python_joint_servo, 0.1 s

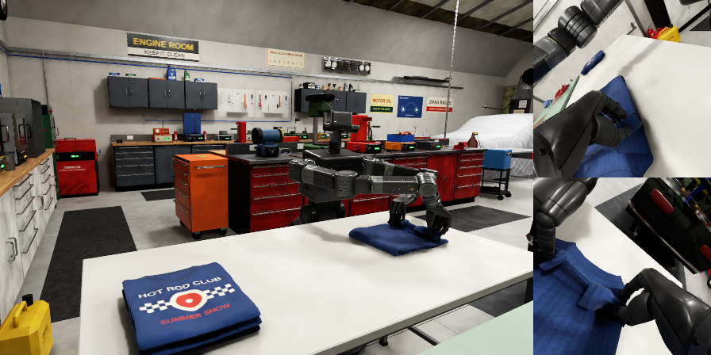R joints 97 -1 -83 46 106 -71 -47, 594 94 850, 0 -10 -100, -1 100 -10, 4, tips 16 33 125, 21 52 126, 8 51 126, -13 49 122, -28 49 109. L joints 82 56 -75 118 109 -54 -37, 402 93 851, 0 -20 -98, -1 98 -20, 3, tips 15 -36 124, 24 -55 126, 4 -53 126, -13 -49 123, -27 -49 110. Torso joints 184. Base. Camera 1445 -1106 1287, -88 45 -16, 45 89 1
right.servo_j([1.688, -0.019, -1.453, 0.795, 1.846, -1.233, -0.827])
right.gripper.move(0.004)
right.move_thumb(0.016, 0.033, 0.125)
right.move_index(0.021, 0.052, 0.126)
right.move_middle(0.008, 0.051, 0.126)
right.move_ring(-0.013, 0.049, 0.122)
right.move_little(-0.028, 0.049, 0.109)
left.servo_j([1.431, 0.979, -1.312, 2.060, 1.898, -0.936, -0.652])
left.gripper.move(0.003)
left.move_thumb(0.015, -0.036, 0.124)
left.move_index(0.024, -0.055, 0.126)
left.move_middle(0.004, -0.053, 0.126)
left.move_ring(-0.013, -0.049, 0.123)
left.move_little(-0.027, -0.049, 0.110)
torso.move(0.184)
base.move(0.000, 0.000, 0.000)

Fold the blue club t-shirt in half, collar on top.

right.servo_j([1.682, -0.006, -1.443, 0.810, 1.851, -1.224, -0.829])
right.gripper.move(0.000)
right.move_thumb(0.019, 0.066, 0.110)
right.move_index(0.019, 0.035, 0.118)
right.move_middle(0.005, 0.042, 0.121)
right.move_ring(-0.013, 0.050, 0.122)
right.move_little(-0.029, 0.052, 0.110)
left.servo_j([1.441, 0.974, -1.315, 2.061, 1.888, -0.943, -0.638])
left.gripper.move(0.000)
left.move_thumb(0.018, -0.067, 0.110)
left.move_index(0.020, -0.040, 0.119)
left.move_middle(0.004, -0.044, 0.121)
left.move_ring(-0.013, -0.050, 0.123)
left.move_little(-0.029, -0.052, 0.111)
